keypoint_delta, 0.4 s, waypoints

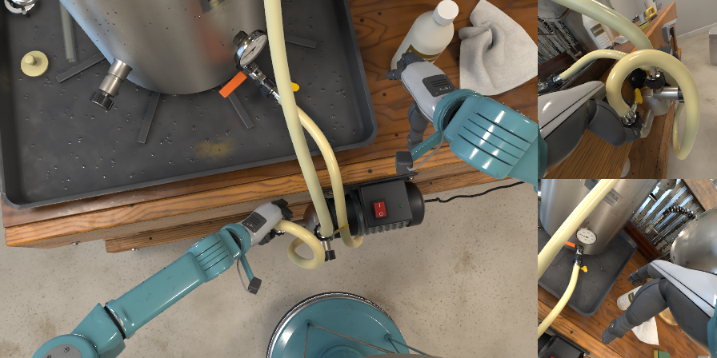R 204 670 230, 0 100 0, -18 0 98, 96, tips 15 -12 123, 21 106 124, 4 106 125. L 16 1000 76, 27 96 -5, -56 12 -82, 31, tips 14 -25 124, 24 -71 126, 5 -70 126. Camera 1783, 0 98 18, 100 0 0

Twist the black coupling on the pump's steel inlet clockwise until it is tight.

R500499499501500501501500501 L503499490517499525483503509t507471490i498518495m500516494
